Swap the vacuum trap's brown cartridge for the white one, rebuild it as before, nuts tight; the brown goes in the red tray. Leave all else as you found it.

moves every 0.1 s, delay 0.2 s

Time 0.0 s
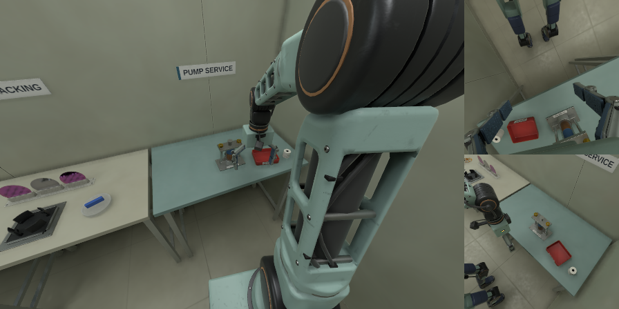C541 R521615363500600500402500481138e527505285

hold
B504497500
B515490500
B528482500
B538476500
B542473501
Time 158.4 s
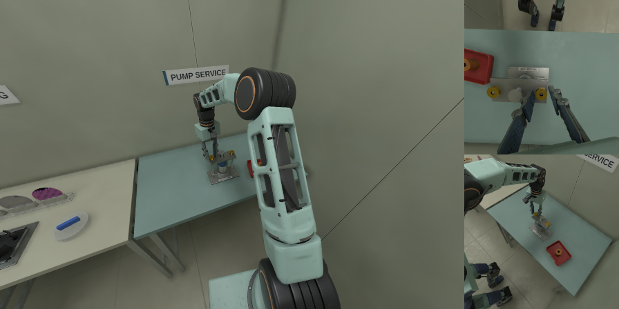C541 R472630396500600500430500429037e516529326

R501499500500445500500e516505508
R500500500499444500500
R500501501499444500500
R500500500500444501500
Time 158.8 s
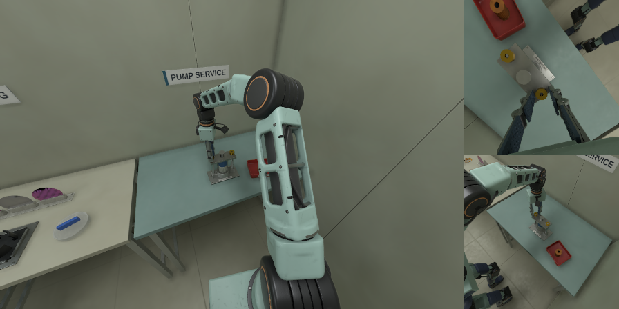C541 R473630396501600500505500400037e521531329

R500500500500444501500
R501500500499444500500
R500501500499452500475
R500500500500491500500
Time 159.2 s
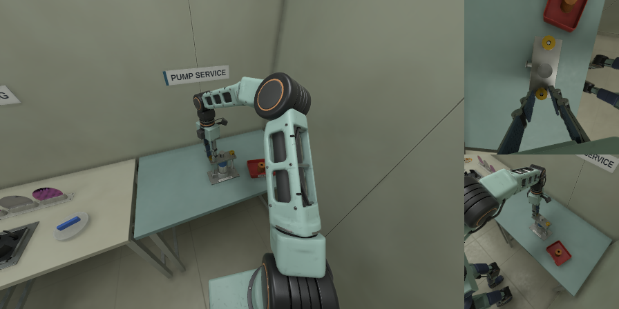C541 R473630396500600500578500437037e527534332

R500500499501532500500
R500500499501553500500
R500500499500557500500
R499500500500556500500
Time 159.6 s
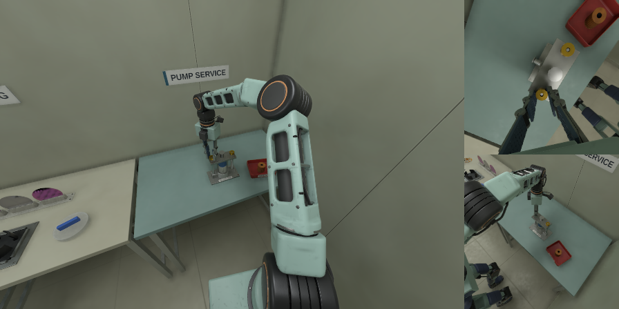C541 R473630396500600500587500451027e528535332

R499500500500556500500
R499500500500556499500e489496495
R499500500500556499500
R499500500500556500500
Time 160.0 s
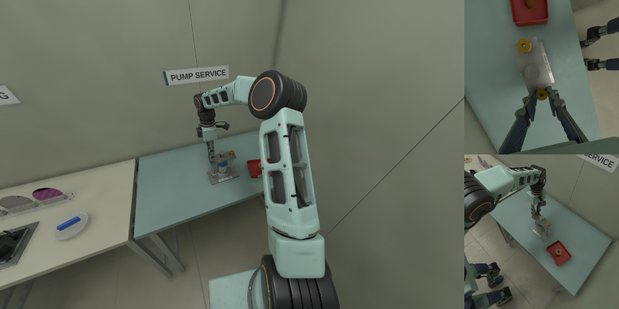C541 R473630396500600500521500402026e522531329

R499500500501556500500
R499500500501555500500
R499499500501555500500
R499499500501556499500
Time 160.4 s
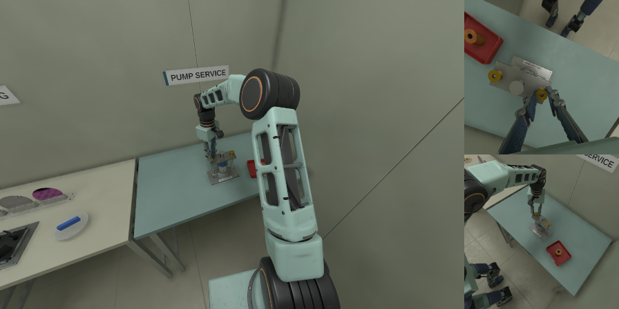C541 R473630396500600500441500419026e517530327

R499499501501556499500
R499499501501555499500
R499499501500556499500
R499499500500556499500
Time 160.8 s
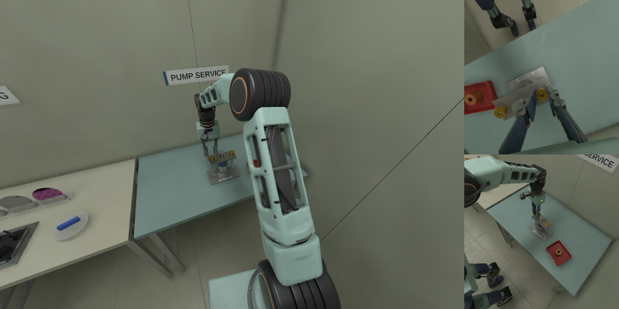C541 R472630396500600500401499489026e511528324

R499499500500556499500
R499499500500555499500
R499499500500555499500e489501496
R500499500500555499500
